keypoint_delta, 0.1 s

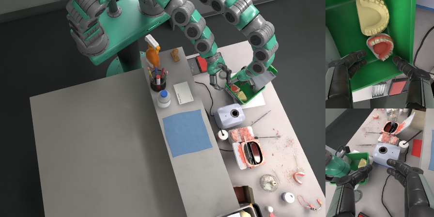R 306 1018 429, 50 66 -56, -77 4 -64, 31, tips 0 -25 146, 12 23 146, -12 24 146. L 410 1168 500, -22 97 -1, -92 -22 -33, 59, tips 0 39 145, 12 -38 146, -12 -38 147. Camera 1209, 0 96 29, 100 -1 0

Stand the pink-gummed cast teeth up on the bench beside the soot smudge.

R500500500497500497504500503t500501500i500500500m500500500 L500509498495499504505501501t500500500i500500500m500499500
